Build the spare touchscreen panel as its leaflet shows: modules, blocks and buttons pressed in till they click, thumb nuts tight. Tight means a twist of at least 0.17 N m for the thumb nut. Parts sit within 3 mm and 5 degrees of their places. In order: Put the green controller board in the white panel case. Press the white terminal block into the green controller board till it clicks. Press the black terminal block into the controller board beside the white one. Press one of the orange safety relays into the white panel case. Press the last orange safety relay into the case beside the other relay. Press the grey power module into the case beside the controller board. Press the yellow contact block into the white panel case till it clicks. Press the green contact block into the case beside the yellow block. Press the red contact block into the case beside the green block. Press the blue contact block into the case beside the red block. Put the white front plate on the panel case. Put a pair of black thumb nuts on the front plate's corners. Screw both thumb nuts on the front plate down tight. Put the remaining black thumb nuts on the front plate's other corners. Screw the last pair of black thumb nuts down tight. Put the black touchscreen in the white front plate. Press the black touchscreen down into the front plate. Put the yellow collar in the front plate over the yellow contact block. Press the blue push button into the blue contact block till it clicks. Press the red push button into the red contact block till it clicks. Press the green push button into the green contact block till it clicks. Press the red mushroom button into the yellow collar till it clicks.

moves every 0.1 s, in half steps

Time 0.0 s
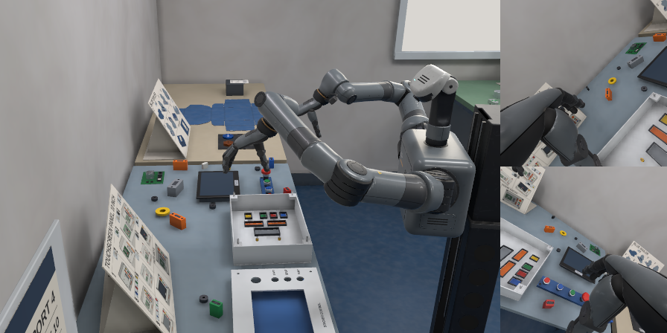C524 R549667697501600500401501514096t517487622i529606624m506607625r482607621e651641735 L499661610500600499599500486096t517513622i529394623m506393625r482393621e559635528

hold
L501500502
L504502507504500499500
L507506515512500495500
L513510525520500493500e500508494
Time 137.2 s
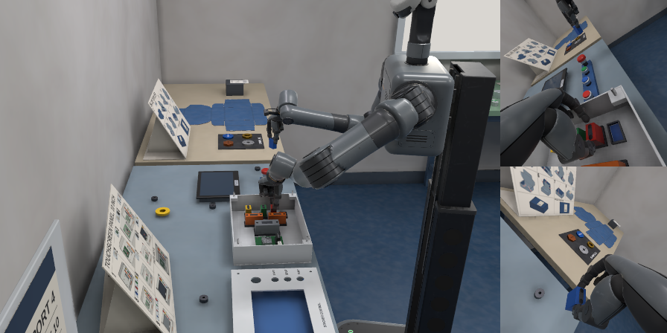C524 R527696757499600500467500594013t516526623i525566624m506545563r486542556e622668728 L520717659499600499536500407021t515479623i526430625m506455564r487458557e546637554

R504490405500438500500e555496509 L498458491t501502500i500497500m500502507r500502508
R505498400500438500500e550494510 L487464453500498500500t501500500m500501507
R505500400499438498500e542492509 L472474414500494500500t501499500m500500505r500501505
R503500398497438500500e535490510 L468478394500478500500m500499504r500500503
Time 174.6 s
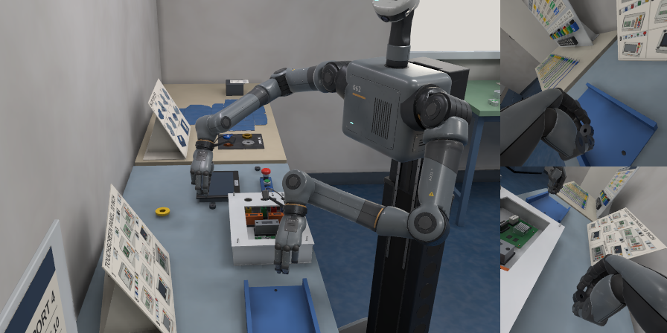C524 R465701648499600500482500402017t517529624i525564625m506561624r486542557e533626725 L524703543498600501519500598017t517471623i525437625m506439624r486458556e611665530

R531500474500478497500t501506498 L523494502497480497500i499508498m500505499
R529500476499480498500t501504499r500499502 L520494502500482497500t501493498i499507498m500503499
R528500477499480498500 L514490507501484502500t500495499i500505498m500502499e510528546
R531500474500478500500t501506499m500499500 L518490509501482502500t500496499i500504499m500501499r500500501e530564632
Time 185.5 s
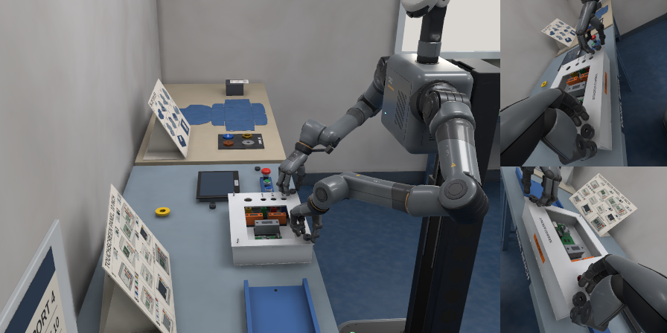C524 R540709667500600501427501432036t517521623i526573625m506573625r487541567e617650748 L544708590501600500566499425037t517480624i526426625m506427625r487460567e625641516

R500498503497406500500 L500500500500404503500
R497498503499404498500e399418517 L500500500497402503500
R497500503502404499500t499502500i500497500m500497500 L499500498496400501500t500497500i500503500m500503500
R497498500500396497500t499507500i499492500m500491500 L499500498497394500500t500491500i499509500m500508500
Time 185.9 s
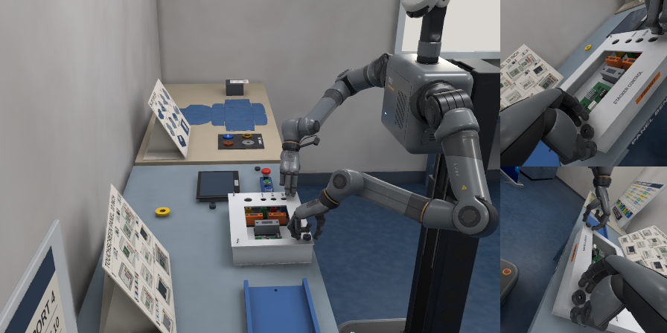C524 R540710668499600501491501400035t517521623i526573625m506572625r487541567e597633753 L544708590501600501599499490036t517479624i526427625m506427625r487460567e641662534

R499496498500386497500t500505500i499494500m500498500 L501500502498388501500t500498500i500501500m500501500
R500496497499384498500t500504500i500498500m500498499r500500499 L501502502496384501500t500494499i500503499m500503499r500500499
R502500499500382497500t500500501i500498500m500497500r500499500 L501502502497382500500t500497500i500505500m500504500r500501500
R502502499500384497500t500503500i500495500m500495500 L501502504497384500500i500505500r500500501e452532632
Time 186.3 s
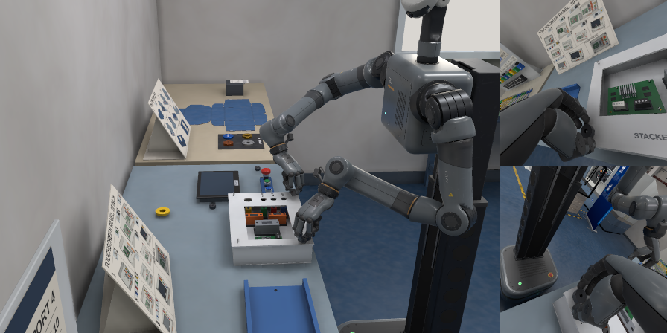C524 R540710668499600500570501429024t517526623i525568625m506567624r487540566e580636742 L544708590500600501572499570024t517473623i525433624m506433624r487460566e640677564

R500500497502400499500t500504500m500495500 L501502504496400498500t500502500i500504500m500504500r500500501
R499500498502482499500t500503500i500499500m500499500 L500500500497482500500t500498500i500501500m500500499
R498500501502568499500t500504499i500497499m500499499r500501499 L500502500500570500500t501493498i500503499m500502499r500500498
R501498502500608500500t501508498i499494498m500497499r500500497 L504500499500608500500t501487497i500505498m500504498r500500497e544476375
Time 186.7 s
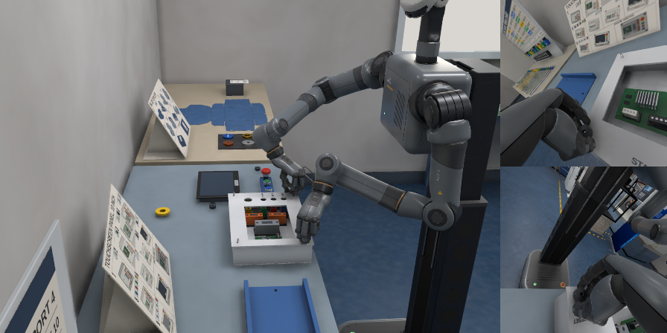C524 R540710667500600500580500441019t517530623i525567625m506563624r487540567e577637739 L544709590500600501560499580021t517473624i525436624m506436624r487460567e638678570

R501498502500616500500t501511497i499492498m500495498 L504498499500616500500t501486496i500505498m500505498r500500497
R500500500500616500500r500500497 L499500498500618500500t500489497i500506498r500500497e522442361
R500500500498614501500t503512497i499492498m500496499r500500497 L497498497501616502500m500504499r500500497
R502498499497608503500r500500497e589508535 L499498498503608500500r500500497
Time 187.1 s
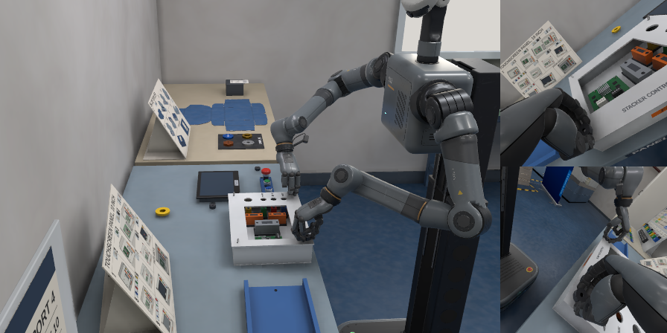C524 R540710668500600502506502400015t516531623i525565625m506559623r487540563e593633751 L544709590501600499600500504017t517470623i525437624m506438623r487460563e642666540

R500498497496600501500i499492498r500500497e594538515 L499498498503600500500r500500497e456410385
R502498496496598501500r500500497 L497498500503598500500r500500497
R500498494498596501500e602586469 L497498500503598500500
R500498494498596501500t503510497i500494498m500501500r500501498 L497498500503598500500i500505499r500499498
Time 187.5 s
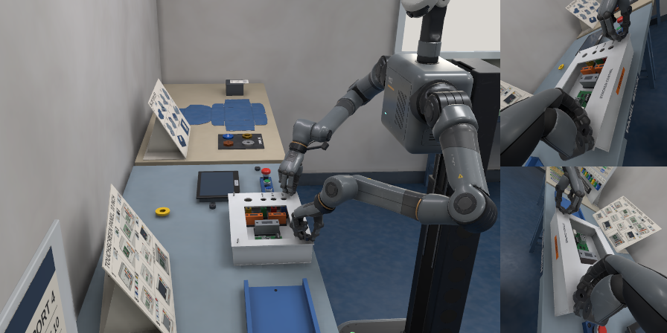C524 R540710668501600501436501423015t515530623i525564625m506558623r487540559e614646751 L544709591500600499575499434017t517470623i525438624m506438623r487460559e629645518

R500498494500596503500t503509498i500496499 L496498498503594500500e407414463
R499498496500596503500r500501499 L496498498504592499500
R499498496500600503500t504510498r500501499 L496498498503600497500r500499499
R498498494500606503500t504511497r500501499 L496498501502608499500
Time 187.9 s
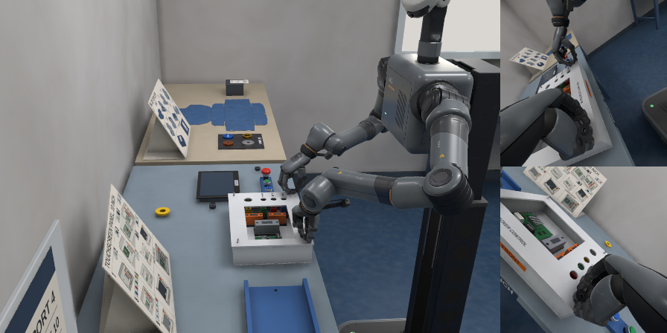C524 R540710668501600500401501486016t515529623i525564625m506560623r487541558e632666730 L544709590500600499513499401016t517470623i525437624m506438624r487459558e610632514

R498498494500612500500r500501499e515564365 L497498503504612499500
R498498494500614500500t504510498r500501499 L498496504503616497500r500499499
R495498494501616502500t502505499i500498499e461536382 L497496505502618499500t500495499i500502499m500502499
R495498494501618502500t500499500i500501500r500499501e443522389 L498498504502618499500t501500500i500499500m500500499r500501500
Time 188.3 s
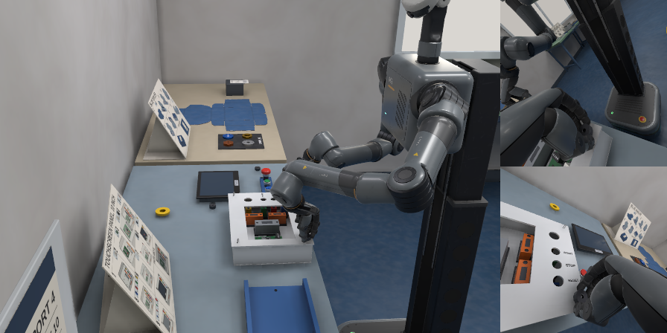C524 R540710668501600500425501566016t515529623i525563625m506560623r486543556e631678703 L544709590499600500433500426017t517470623i525437624m506438624r486457557e592636524

R496496495501586502500m500501500r500499501e457512411 L498496504500586497500t500501500m500499500r500501501
R499498496501538502500t501499500i500502500m500501500 L498496504499538498500t499501500i500498500m500498500
R500498497t501499500i500503500m500501499 Lt499502500i500498500m500497501
Rt501497500i500504500m500502499 L503498500500502500500t499503500i500497500m500496500
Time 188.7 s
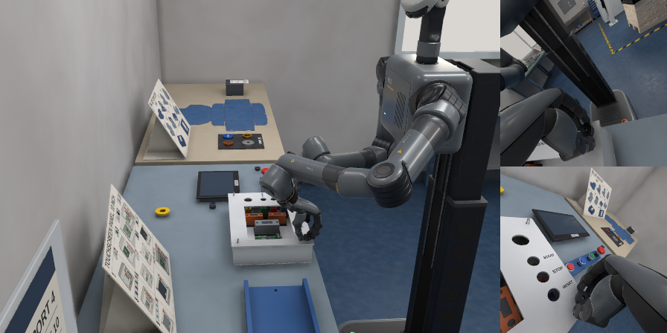C524 R540710668500600500456500590021t515527624i525565624m506564624r487542557e626679691 L544708591500600500410500457022t517473623i525434624m506436624r487458558e584636530

Rt501493500i501508500m500509500r500499504 Lt500507500i501493500m500492501r500501504
Rt501494500m500511500r500499505 Lt500508500r500501505
Rm500508501r500499506 Lt500504500r500501506
Rt501499500m500502500r500500505 Lm500498500r500500505
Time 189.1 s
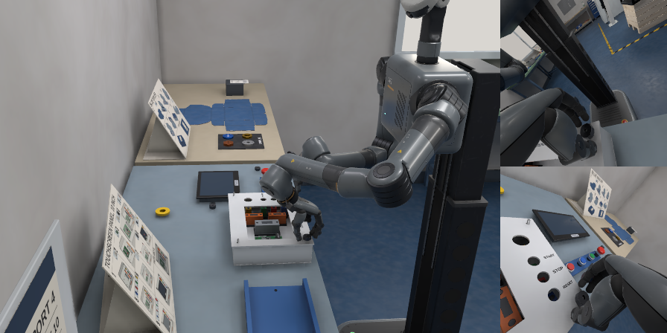C524 R540709667500600500456500590036t516520624i526573624m506574624r487540562e626679691 L544708591500600500410500457036t517480623i526428624m506428625r487459562e584636530

R500498503500470500500r500500504 L501498502498470501500r500500504
R501494504500422500500m500499500 L501494502498422501500m500499500
R504494505500392500500e531476631 L500494500500392500500
R504496502500384500500r500500501 L502496499500384500500
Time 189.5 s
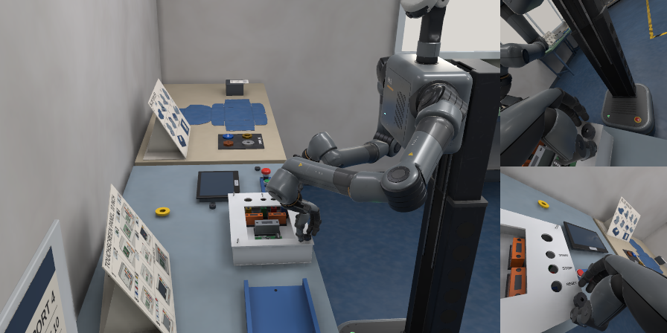C524 R540709668500600500419500558036t517520624i526573624m506573624r487540566e630677708 L544708591500600500441500419036t517480623i526427624m506427624r487459566e593636523

R500498500500386500500 L500498497500386500500
R500500500500392500500e490432628 L499500498500390503500
R500500500499396498500 L499502498500396503500e583494472
R498498501499402498500 L500500500501402502500e586522488
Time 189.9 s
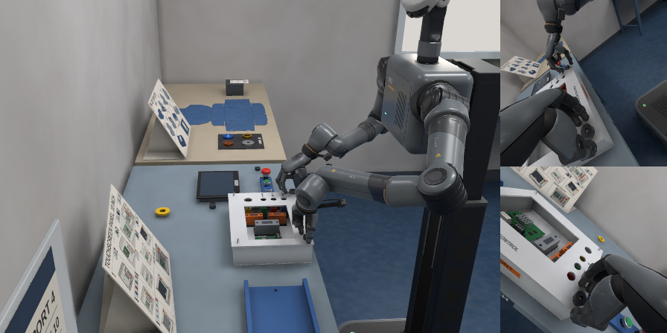C524 R540709668500600501402501479036t517520624i526573624m506573624r487540567e628663736 L544708590500600499520499402036t517480623i526427624m506427624r487459566e612633514

R500498500497406500500 L501498502501406502500
R499498498497404500500 L501498504500406503500e591570525
R499498498499404498500 L500498503500404503500
R497498503499406498500 L500500500498402501500
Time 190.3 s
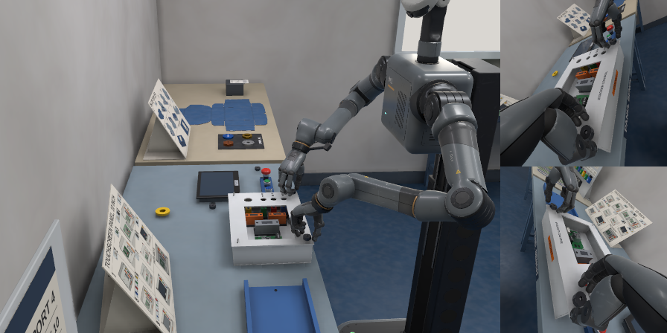C524 R540709667500600501442501419036t517520624i526573624m506573624r487540567e610641753 L544707591501600500580499440036t517480623i526427624m506427624r487459566e631647519

R497500505499408498500e408424512 L500500500498404501500
R495500504500408500500t500503500i500498500m500498500 L499500498497404503500t500498500i500502500m500503500
R500498500499400498500t500509500i499492500m500492500 L502500499496400501500t500492500i499507500m500508500
R500496497500392497500t500503500i500497500m500497500 L503500500497392500500t500497500i500503500m500502500
